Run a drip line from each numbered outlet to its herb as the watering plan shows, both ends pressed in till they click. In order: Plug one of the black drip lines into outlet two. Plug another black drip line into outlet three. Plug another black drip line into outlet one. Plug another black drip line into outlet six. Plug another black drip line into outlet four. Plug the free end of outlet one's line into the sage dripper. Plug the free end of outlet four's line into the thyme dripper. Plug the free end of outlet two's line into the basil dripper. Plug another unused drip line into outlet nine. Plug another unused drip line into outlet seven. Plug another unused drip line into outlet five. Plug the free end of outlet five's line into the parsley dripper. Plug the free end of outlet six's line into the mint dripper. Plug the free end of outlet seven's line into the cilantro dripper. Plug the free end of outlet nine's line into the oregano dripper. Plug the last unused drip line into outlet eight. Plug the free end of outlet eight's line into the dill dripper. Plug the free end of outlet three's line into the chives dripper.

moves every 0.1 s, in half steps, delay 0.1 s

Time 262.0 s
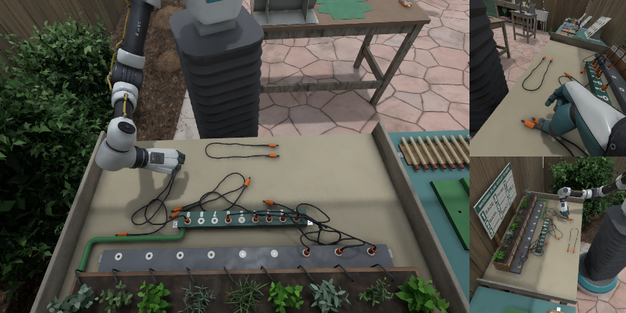C556 R441672367505588547600498494016t515525624i515570626m506543574r490541566l479540559e404629422

R490534518514504503500
R498526508
R502514502
hold
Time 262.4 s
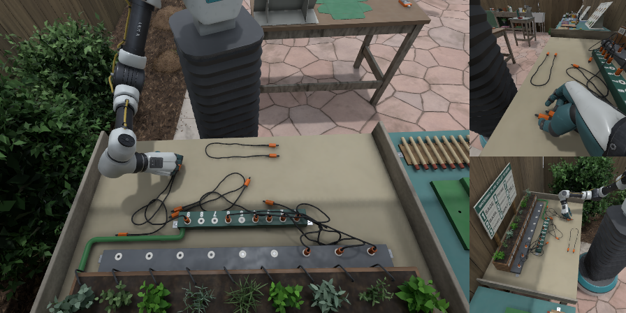C556 R438679372505582558600501490016t515525624i515570626m506543574r490541566l479540559e405630422

R502498500
hold
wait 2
R502502511500498500500t500501500i500499500
R503508517t500505499i500494499m500500499r500500499
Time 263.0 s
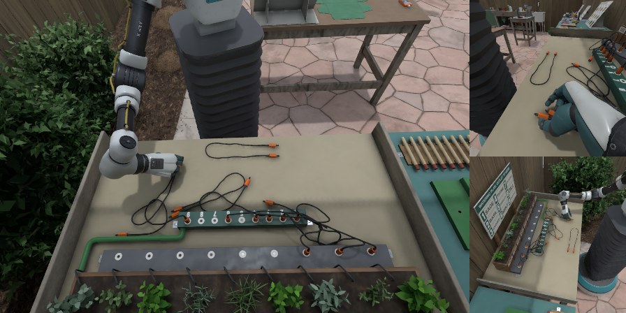C556 R438680372505582557600501490016t515525624i515570626m506543574r490541566l479540559e406630422

R503512523t500501500i500499500m499500500r500499500
R504510521t500504499i500496499m500500499r500500499
R503514515t500499500i500502500m500500501r499500500
R503518505i499501500
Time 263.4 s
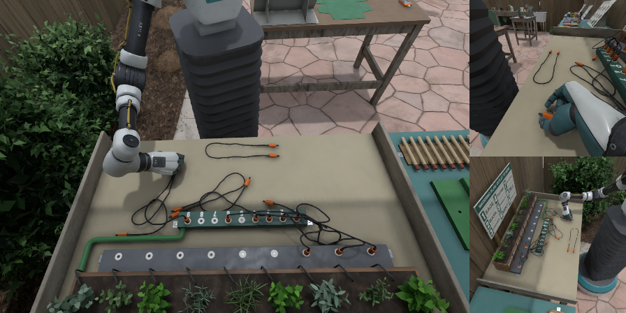C556 R438682376504582557600501491012t515528624i516567626m506543574r490540566l479540559e405631425

R502516498
R499510494
R500502490r501500500
R499502487
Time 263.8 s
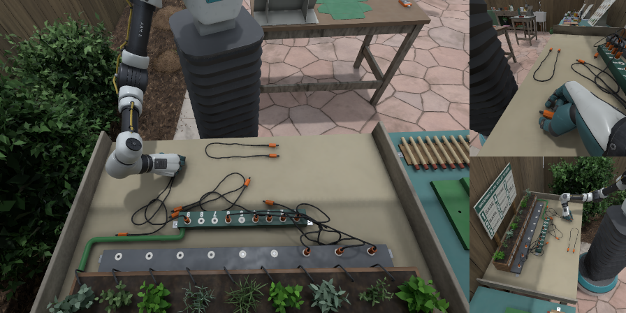C556 R438686376504582557600501491013t515527624i515568626m506543575r489540566l479540559e407632425

R499502485t500502500i500498499m500500499
R499502487t500506499i500493498m500500497r500500498l500500498
R500502492t500507498i501492498r500500497
Rm500500497l501500497
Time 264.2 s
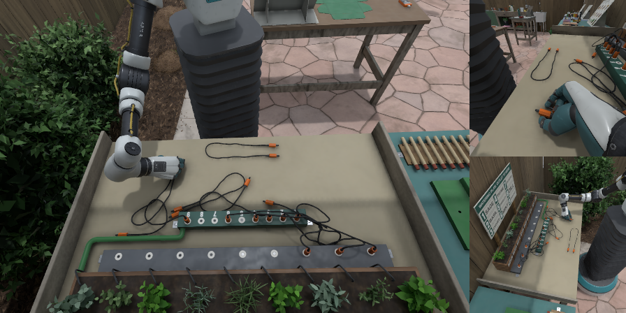C556 R438686373505582558600501491010t516529624i516565625m506543574r490540565l479540559e409631422

Rm500500497r500500497
R502498502t499502500i500497500m500500497r500500497l501501498
Rm500500497l500500498
R500500500t499503500i500497499m500500497r500500497l500500498
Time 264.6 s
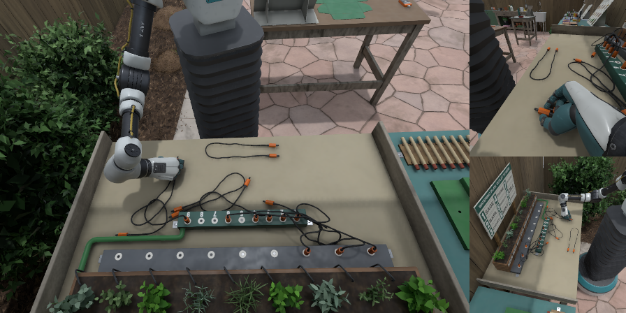C556 R438686372504582557600501491004t517533623i517560624m506543570r491540562l479540556e409631421

Rt499505499i500496499m500500497l500500498
Rm500500497r499501497l500501498
Rm500500497l500501498
Ri500496499
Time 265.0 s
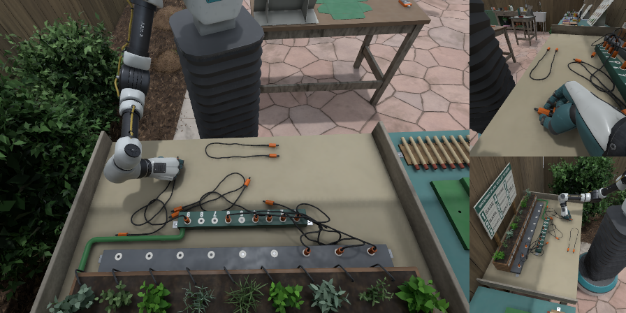C556 R438686372504582557600501491003t517534623i516560624m506544566r490540559l479540553e409631421

Rm500501498r500501498l500501498
hold
hold
R502486502t500509498i501492498r500502500
R502472500t500511497i502490497
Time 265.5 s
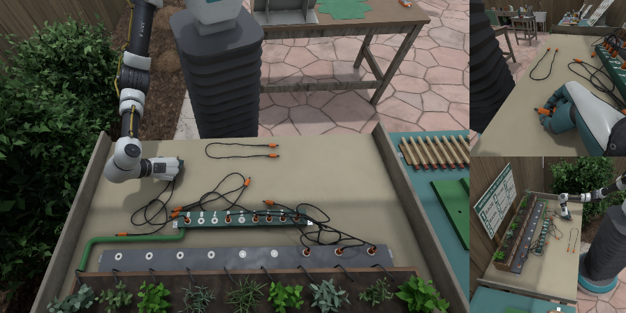C556 R438686372504582557600501491003t517534623i516560624m507545563r490542556l478542551e409631421

R506454493494498499500t500509498i501491497
R513446486486496497500t500504499i500495499
R526446473474494497500t500502499i500496499l500500501
R537452461462492494500t500503499m500500501r500499501
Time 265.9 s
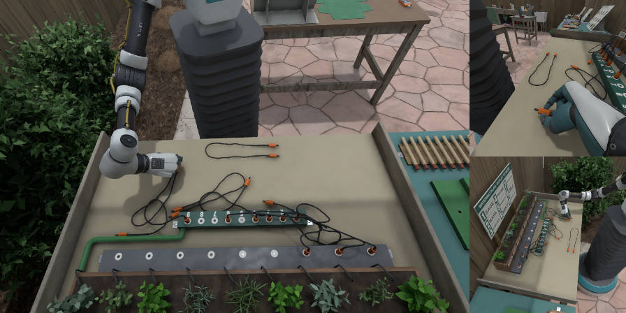C556 R439678370504585552600499493003t516534623i516560625m507544563r490543556l478542551e406630422

R543454450454490494500i501495499
R547456444450490494500t501505499
R549458441446490493500t500503499i500497499
R549460443446490493500t500504499i500497499
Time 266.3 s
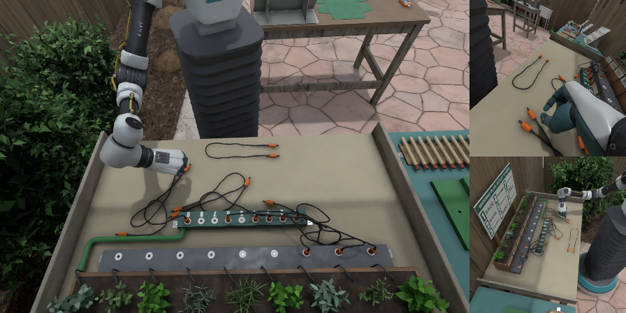C556 R448670358506597523600494501000t516538622i517555624m507544564r490542557l478542551e407630421

R540466455456492495500t499498502i500501502m500499510r500498509l501497508
R523482478476496497500
R508494493t499499502i500501502
Rt499503500i500496500
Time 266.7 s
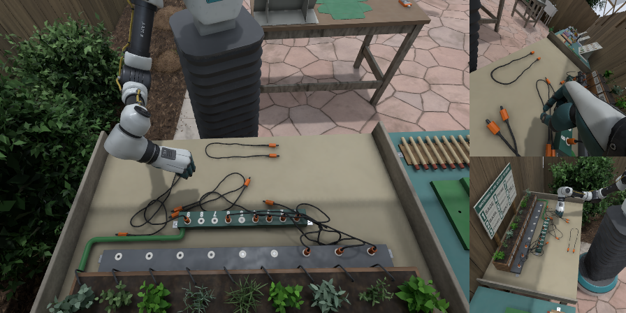C556 R455665350509600499599492508000t515536624i517556626m507543573r490540565l479539559e410631421

Rt500505500i500495500
R502496502t500501500i500498500
R502486502t500487500i498516500
R502472502t500486500i499515499
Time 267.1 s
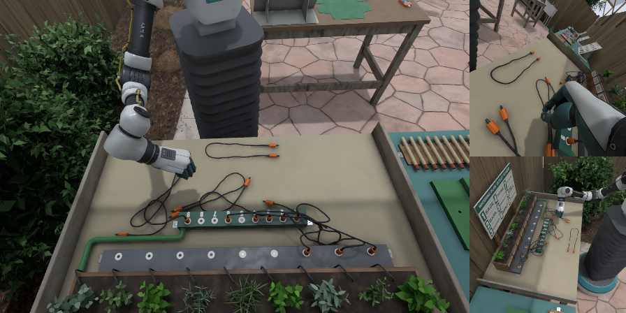C556 R455665349509600499599491507000t515539624i516553626m507543574r490540566l479539559e410631421

R499462504504504499500
R496464509511510498500
R492482517521518498500
R489506524531526496500
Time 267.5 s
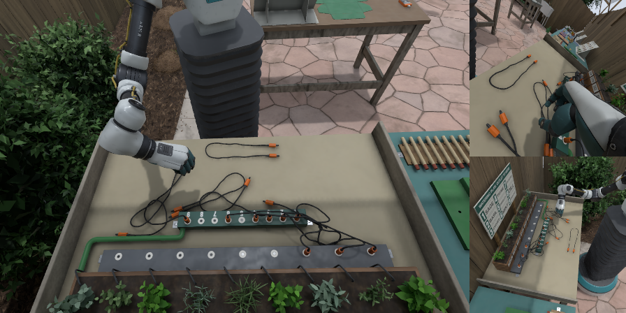C556 R454659350510599503599490503014t515526624i515568625m507543574r490540566l479539559e408630420

R488524528538530496500
R486532530540534496500
R486534530542534497500
R486536530542536497500
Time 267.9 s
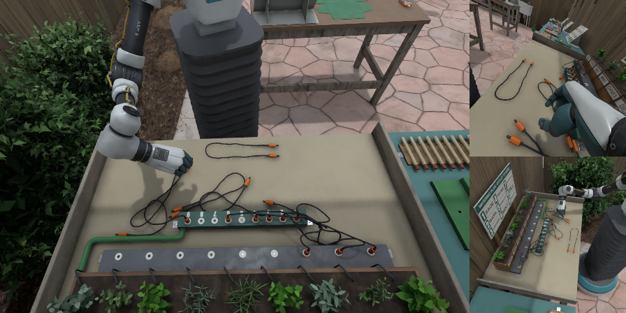C556 R451664357515595526597491479015t515525624i515568625m507543574r490540566l479539559e403629423

R486538530539534498500
R486536528535530499500
R489540522529524500500
R493544515521516498500
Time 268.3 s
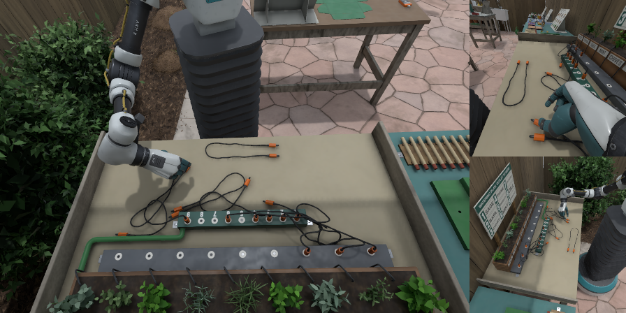C556 R448671363524585546590498456015t515525624i515568625m507543574r490540566l479539559e399629427

R498540510511508498500
R501532504
R502518502
hold
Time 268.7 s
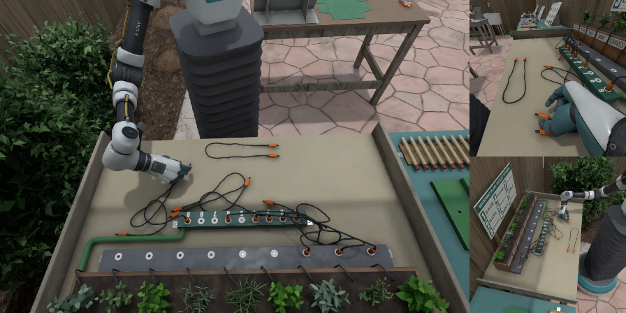C556 R448679364528582551587501451015t515525624i515568625m507543574r490540566l479539559e401631428

hold
R504498501t500503500i500499500
R504500499
R506502499t501508499i501494499m500500498r500500498l500501498
R506506499t500501500i499500500m499500500r499500500l500501500
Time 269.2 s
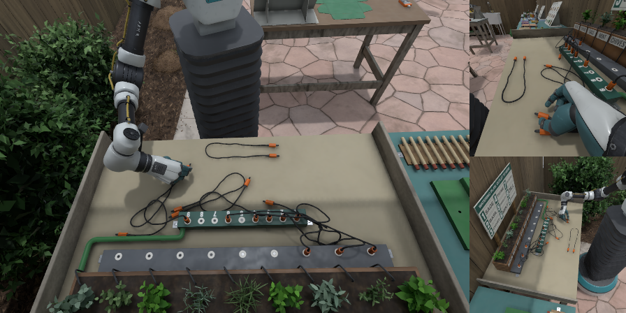C556 R448680364528582551587501451013t515527624i515567625m507543574r490540566l479539559e402631428

R504510501500498502500t500505499i500496499m500500499r500500499l500500499
R502512500t499500500i499501500m500500501r500500501l500500501
R502516500t500504499i500496499m500500499r500500499l500500499
R502518500t500496501i500501501m500500501r500500501l500500501
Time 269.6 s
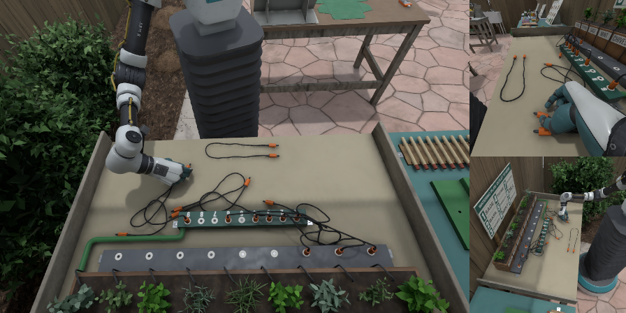C556 R448682364527582551588501452007t515532624i516564624m506543573r490540565l478539559e404632427

R502516502t500501500i500499500r499500500
R502510502500500500500t500497501i500499501r500500501
R500504502i500497500
R497502503
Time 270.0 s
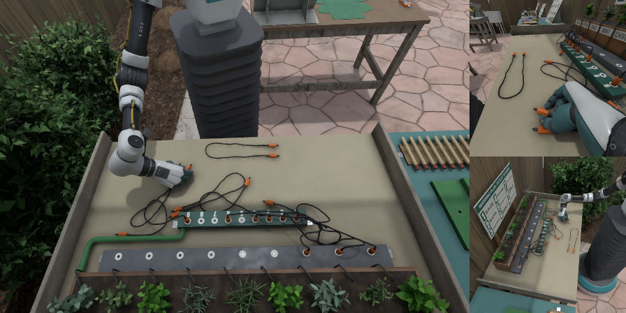C556 R449686364527582551588501452007t516531624i516564625m507543574r490540566l478539559e406633427

R497502505i500496500
hold
Ri500496500
Ri500495500
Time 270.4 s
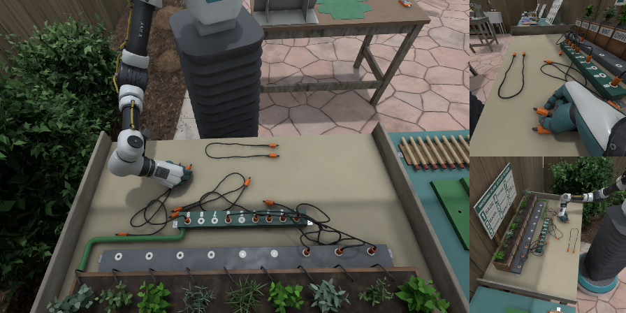C556 R448686364527582551588501452006t516531624i516561625m507543574r490540566l478539559e406633427

Ri500495500
Ri501494500
Ri501493500
hold
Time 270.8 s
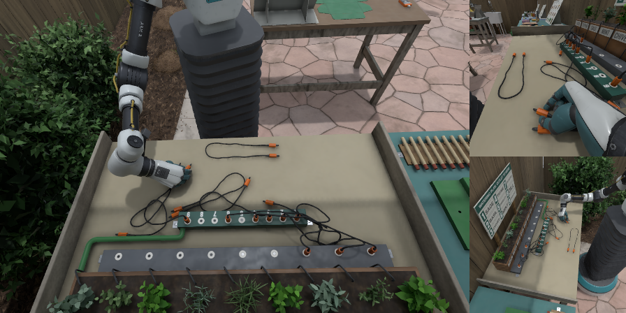C556 R448686364527582550588500452006t516530625i516558626m507543574r490540566l478539559e405633427

Rt500506499i501494498r500500499
Rt500511498i501491496m500500497r500500497l501500498
R499492504t500515496i502486494
R501480504500500500500t500516495i502485494m500500497r500500497l501501497
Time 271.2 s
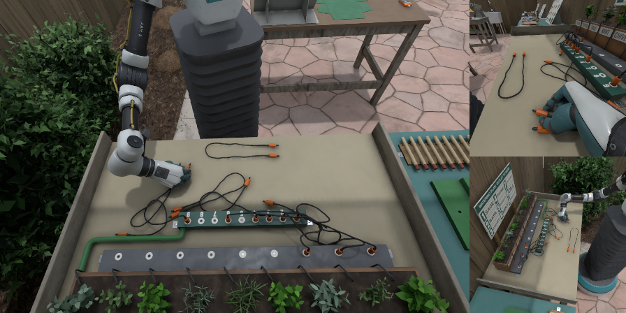C556 R448686364527582551588501452004t516530625i516556626m506543573r490540565l478539559e405633427

R504464501498500500500m500500497r500500497
R505454497494498499500t502510497i502490496m500500497l501500498
R510452490486494499500t502508498i502492497m500500497r500500497l500500498
R516456481477490501500m500500497l500500498
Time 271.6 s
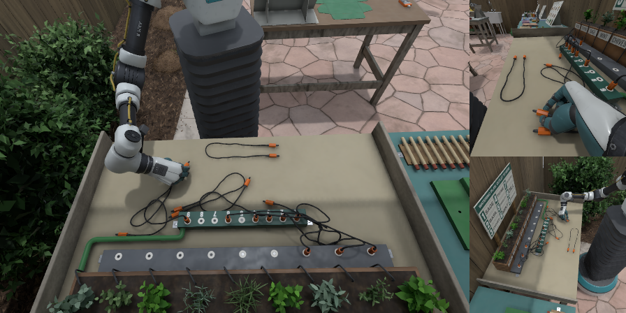C556 R448680363527583549588500452003t515531624i516556626m507544569r490540561l479540556e403632428

R522460474469486502500i501492498m500500497r500501497l500500498
R525462469465486503500m500501498l500501498
R528462465461484502500
R528464463459484501500
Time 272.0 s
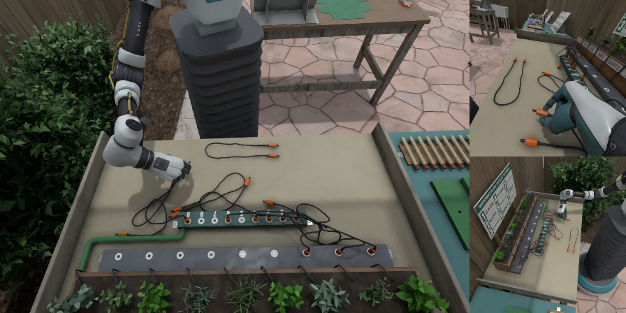C556 R452673358523591535592492461004t515531624i516556626m507544565r490541558l479540553e403631427

R530466463457484501500
R530468463454484503500
R530468463454484503500
R530470463456486503500
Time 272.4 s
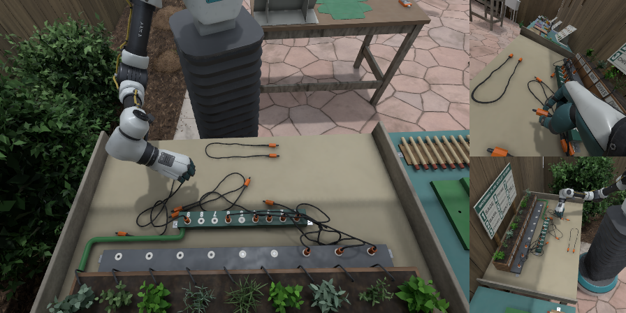C556 R457667349519598509595484475004t516531624i516556626m507544565r490541558l478541553e407632425

R528470463456486505500
R530470463456486505500
R530472463456486505500
R528474465456486505500
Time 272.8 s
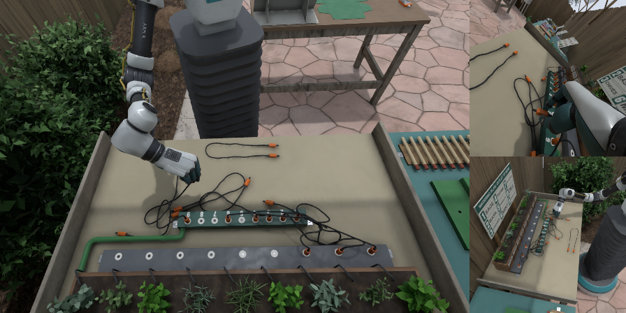C556 R463661340517597481598481491004t516531624i516556626m507544565r490541558l478541553e412634424

R528474463456486507500
R528476463456488507500
R526480463456488507500
R525486460456490507500
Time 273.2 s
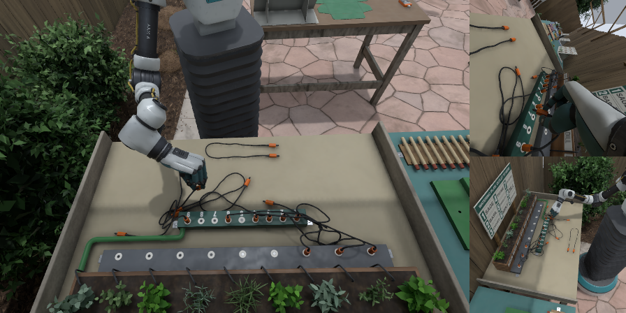C556 R469656332517587454599484506004t516531624i516556626m507545565r490541558l478541553e418636424

R527492461455490509500
R529498459455490509500
R528512463459492510500r500501499
R527528469463494511500
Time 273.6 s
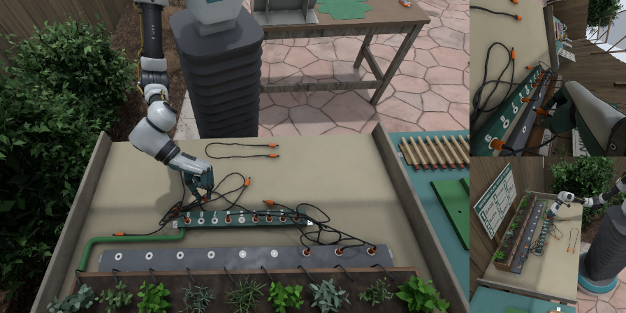C556 R474654322517570431598492517004t516531624i516556626m507545565r490541558l478541553e425638424

R518542481476496507500t501509498i501491497
R508552493m500500499
R502550500
R501544504
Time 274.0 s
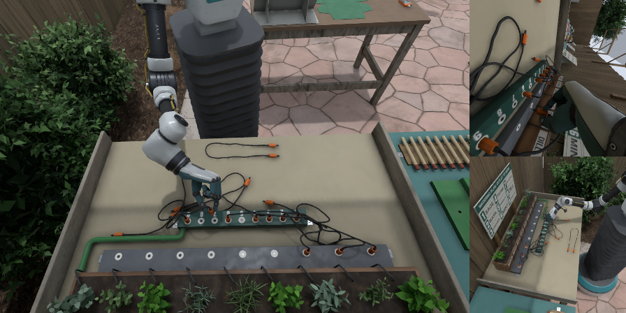C556 R477662317517558420598500521004t516531625i516556626m507545565r490542557l478541553e431639426

R501532504498500500500
R501524504
R502510502
hold
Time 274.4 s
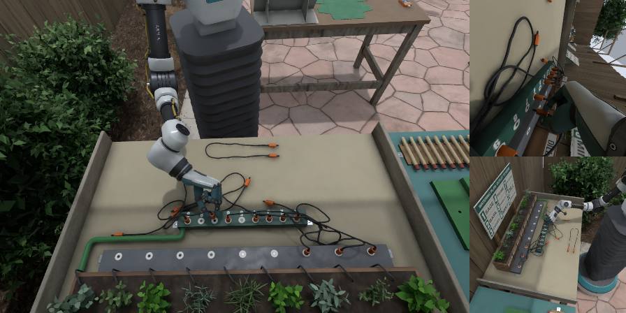C556 R477670317517557420598500520004t516531625i516556626m507545564r490542557l478541553e431640427

hold
hold
R504502501500500502500
R504508501
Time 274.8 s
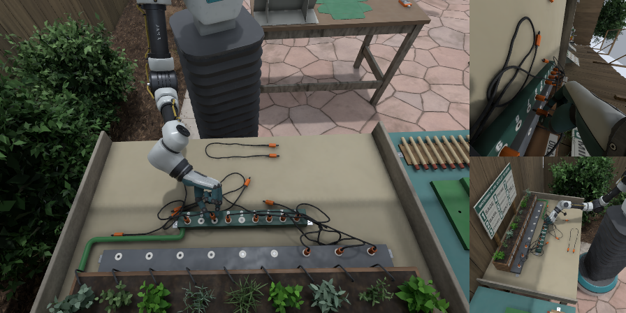C556 R477671317517557420598500521004t516531625i516556626m507545564r490542557l478541553e431640427

R504510501500500502500
R502508500
R502506502
R502504502
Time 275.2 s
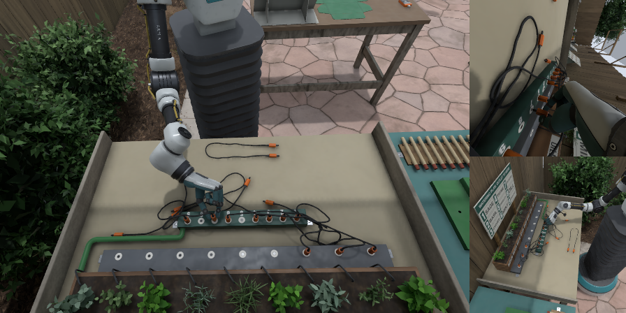C556 R478673317516557420598501521004t516531625i516556626m507545564r490542557l478541553e433639426

hold
R502500502
R502502502
hold
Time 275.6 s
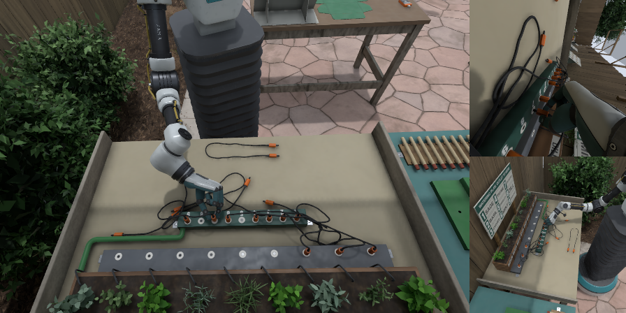C556 R478674317516557420598501521004t516531625i516556626m507545564r490542557l478541553e433639426

R500502502t501509498
R500504502t501511497i502489496l500500499
R500506502t501512497i502488496m500500499r499501499
R502508502t502514496i503486495l500501499
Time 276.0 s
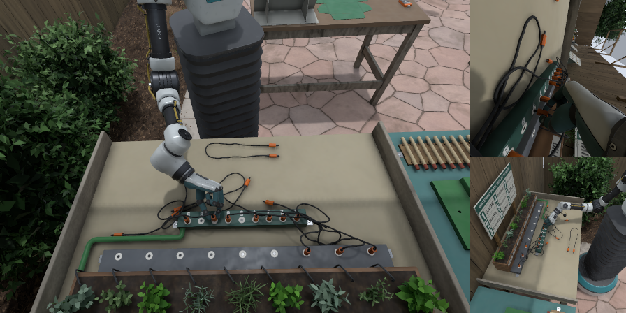C556 R478674317516557419598501521004t515531625i516556626m507545564r490542557l478541552e433639426

R502510502t503515495i503485494
R500510502500500502500t503516495i503483493
R498508502m500500499
R498510502
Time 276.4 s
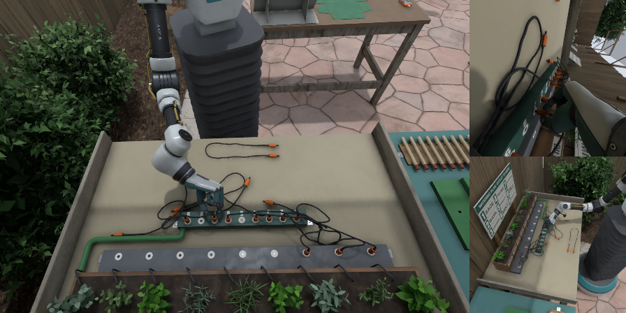C556 R478675317516557419598501521003t514532624i517556626m507545564r489543556l478542551e433639426

Rt504516495
hold
hold
R498510502t506523491i504476489
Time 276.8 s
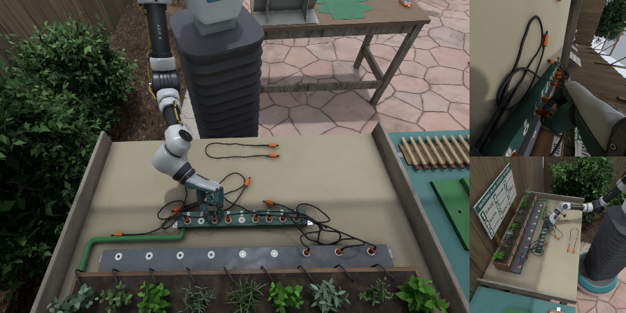C556 R478675317516556419598501521003t514532624i517556626m507545563r489543556l478542551e433640427

R496512501t507528489i505471486
R494514501
R491516502
R491518502
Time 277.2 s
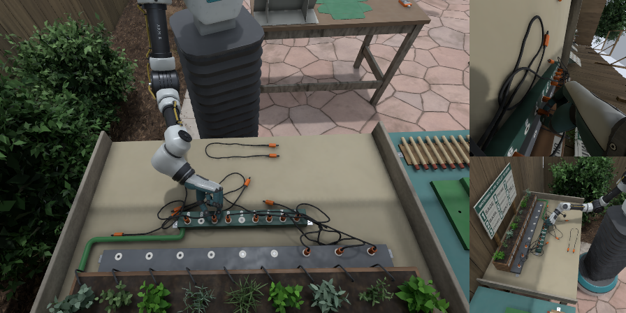C556 R478676317516556419598501521002t514533624i516556626m507545563r489543556l478542551e433639426

R491522502
R492524500
R490524500
R492518500
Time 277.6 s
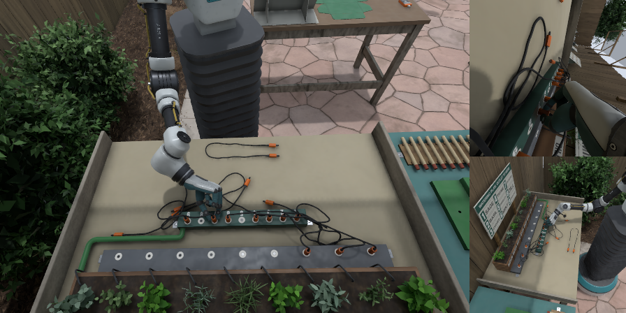C556 R477677317517556419598501521001t515534624i516557626m507545563r489543556l478542551e432639426

hold
hold
R496510501t503513496i503483494
R498504502t501500500i500499500
R500500502t500498500i500502500
